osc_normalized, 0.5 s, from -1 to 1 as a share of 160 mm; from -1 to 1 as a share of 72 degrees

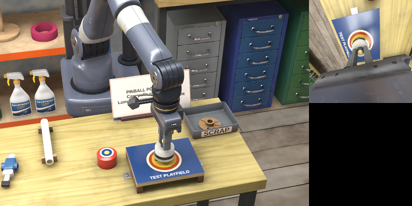R 570 144 104, 0 0 -100, -99 -13 0, 21. Camera 1597 -119 1036, -78 18 -60, 21 98 2

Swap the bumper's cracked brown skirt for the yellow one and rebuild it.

[-0.001, 0.000, -0.007, -0.004, -0.003, -0.596, 0.75]
